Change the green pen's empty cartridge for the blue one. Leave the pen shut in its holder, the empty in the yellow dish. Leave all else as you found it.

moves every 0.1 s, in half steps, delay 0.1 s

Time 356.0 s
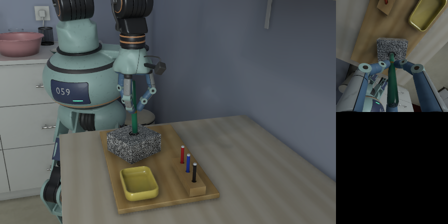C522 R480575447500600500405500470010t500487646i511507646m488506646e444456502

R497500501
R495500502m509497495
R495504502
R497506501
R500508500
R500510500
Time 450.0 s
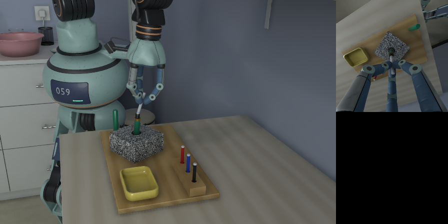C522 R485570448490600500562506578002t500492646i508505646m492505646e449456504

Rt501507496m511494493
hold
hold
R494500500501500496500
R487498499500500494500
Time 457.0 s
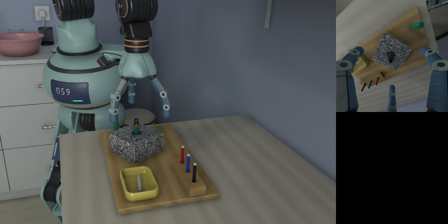C522 R482577449500600499569501572135t500424647i565538646m435538647e446457502

R500500500
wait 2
R500512500
R500528500
R500544500
R500556500
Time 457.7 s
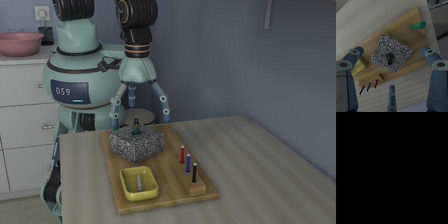C522 R482582449500600500569500572135t500424647i565538646m435538647e447458501

R500560500
R500560500
R499548502
R499532502
R500516500
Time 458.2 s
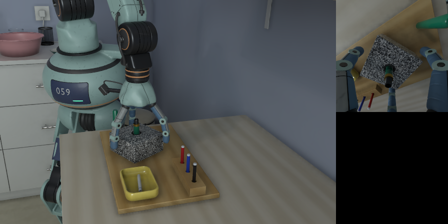C522 R482596449500600500569500572135t500424647i565538646m435538647e451467494

hold
R500500500
Rt500506500i494497500m505497500
Rt500513500i489494500m510494500
Ri489494500m510494500
Rt500507500i489494500m510494500
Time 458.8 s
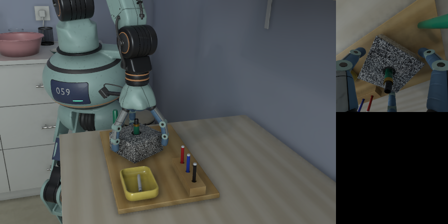C522 R482598449500600500569500572122t500431647i560535647m440535647e451468493

Rt500504500i499499500m499501500
hold
Rt500501501i487493501m513493501
Rt500510501i475486499m527485499
Rt500519501i466481496m535480497
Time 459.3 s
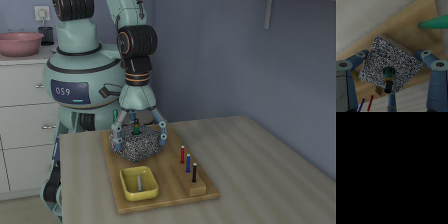C522 R482598449500600500569501572111t500437647i554530647m443532647e451468493

Rt500519500i467484496m534483497
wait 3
R500496500i467485496
R500490500
R500486500501500498500
R500482500
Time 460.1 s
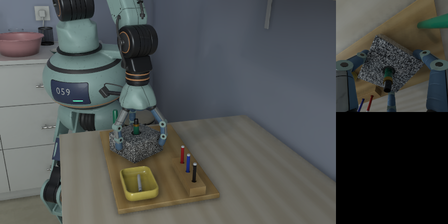C522 R482597449499600500569500572108t500438648i553529647m444530647e451468494

R501482498500506500500
R503486497500512500500
R506490496500518500500
R506484496500524500500i467486496m534484497
R506484496498530499500
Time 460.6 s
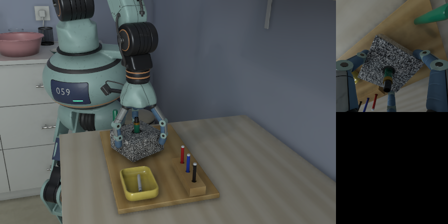C522 R483596449500600501576499564108t500438648i553529647m444530647e451467494

R506488496497532501500
R506492496499532502500
R508492495500532500500
R507492494500528500500
R504492495498522499500
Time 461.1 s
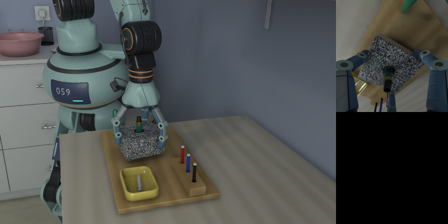C522 R485595447500600500592500539108t500438648i553529647m444530647e452468494

R503492499498514499500i466487496m535485497
R502492501500508500500
R500496500
R500500500
R499502502
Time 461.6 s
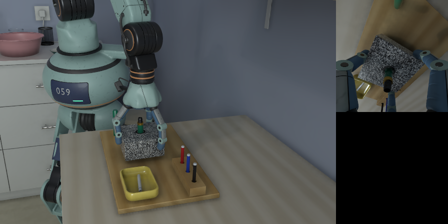C522 R485596447500600500595500530108t500439648i553529647m444531647e452468493

R499500502
R497498501
R498496499
hold
R499496502
hold
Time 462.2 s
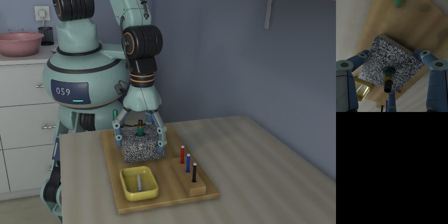C522 R485597447500600500595500530108t500439648i553530647m444531647e453470493

hold
hold
R497502501t500508501i482493500m519492501
Rt500499500i500499500m500500501
Rt500498500i502501500m498501500
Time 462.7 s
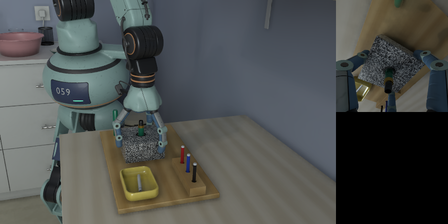C522 R485597447500600500595500530109t500439648i553531647m443532647e453470493

Rt500496500i503502500m497501500
Rt500489500i509505500m493504500
Rt500490499i509505500m493505500
Rt500494499i505503500m498503500
Rm502500500
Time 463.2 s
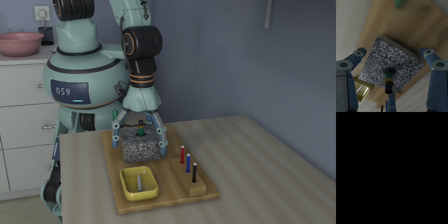C522 R485598447500600500595500530130t500428647i563536647m434537647e453470492

hold
hold
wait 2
R500488500
R501472498t500506500i495498500m505498500
R501456498t500512500i490495500m510495500
